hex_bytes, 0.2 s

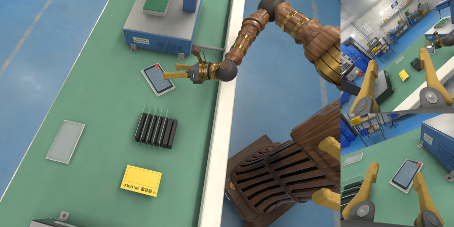R 10 642 484, -87 40 30, 47 46 75, 86. L 252 329 56, -83 7 56, 55 33 77, 100. Camera 769, 0 91 42, 100 0 0

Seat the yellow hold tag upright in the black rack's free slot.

7AF71C79389684464D00B800800800800800800000
